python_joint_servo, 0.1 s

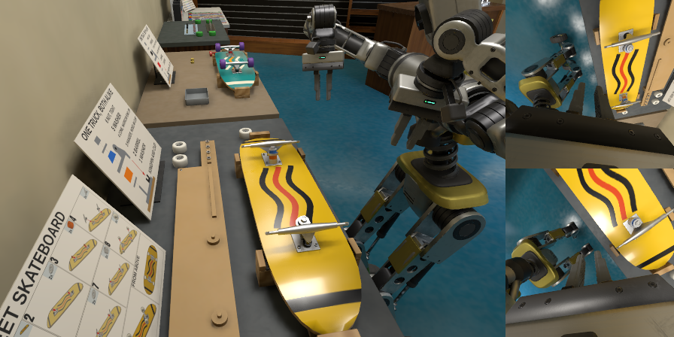R joints 112 46 -81 120 121 -89 13, 322 -99 298, -3 25 -97, 91 -40 -13, 19. L joints 145 76 -104 123 -48 102 -59, 278 257 342, 3 -26 -97, 91 -40 14, 19. Torso joints 406. Base. Camera 633 767 645, -10 -83 -56, -99 12 -1
right.servo_j([1.958, 0.798, -1.418, 2.091, 2.111, -1.549, 0.233])
right.gripper.move(0.019)
left.servo_j([2.535, 1.330, -1.816, 2.152, -0.838, 1.775, -1.028])
left.gripper.move(0.019)
torso.move(0.406)
base.move(0.000, 0.000, 0.000)

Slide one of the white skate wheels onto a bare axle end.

right.servo_j([1.956, 0.798, -1.420, 2.087, 2.110, -1.549, 0.229])
left.servo_j([2.533, 1.327, -1.818, 2.149, -0.840, 1.774, -1.030])
base.move(-0.050, -0.001, 0.022)
